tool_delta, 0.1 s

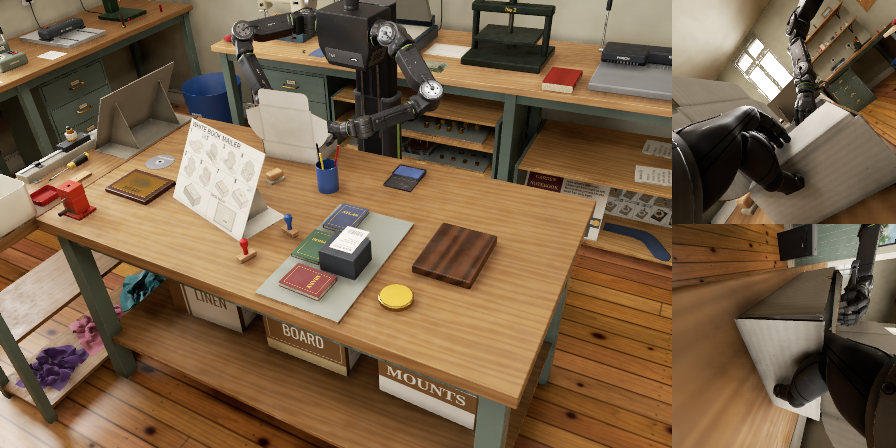R -332 1130 2172, -33 76 -57, 89 4 -46, 5, tips 7 25 103, 17 43 104, 3 43 104, -11 48 101, -23 44 91. L -136 1070 2074, -58 78 23, 72 63 -30, 43, tips 10 -5 104, 18 -60 105, 3 -61 105, -11 -62 102, -23 -64 92. Base. Camera 1155, -4 58 81, 100 7 0

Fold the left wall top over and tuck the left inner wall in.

R502500504499497500495t499512496i500496498m500496498r500500500l500500500 L500501509481490501495t497496499i500500500m500499500r500500500l500500500 B500500500
